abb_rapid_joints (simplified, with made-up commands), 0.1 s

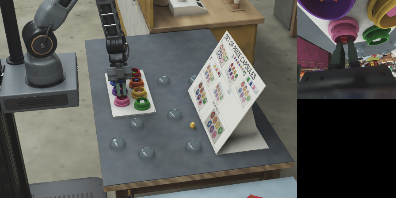R joints -13 33 138 -65 33 -16, 347 -30 52, 2 -50 -87, 100 1 1, 11. Torso joints 583. Base. Camera 245 -1666 1084, 11 83 -55, 99 -14 -2
MoveAbsJ [-12.5,33.1,137.5,-64.6,32.8,-16.1], v10, fine, tool0;
g_MoveTo 11.2;
Set_torso [582.7];
Set_base [0.0,0.0,0.0];

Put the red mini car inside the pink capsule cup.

MoveAbsJ [-12.6,35.1,137.1,-67.0,32.1,-13.2], v100, fine, tool0;
g_MoveTo 9.1;
Set_base [0.1,0.0,0.0];
